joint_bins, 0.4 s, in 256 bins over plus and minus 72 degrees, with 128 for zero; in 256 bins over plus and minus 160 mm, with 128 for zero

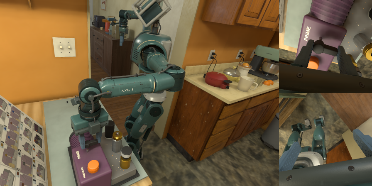R joints 0 123 35 136 -44 86 -125, 252 -243 346, 0 0 -100, 0 -100 0, 110. L joints 77 104 -82 83 94 -86 -75, 270 661 165, 0 0 -100, -81 -59 0, 48. Torso joints 463. Base. Camera 157 1067 604, -8 -88 -47, -99 1 13

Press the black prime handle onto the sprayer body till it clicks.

128 128 128 128 128 128 128 255 127 128 125 128 129 132 128 90 128 128 128 128
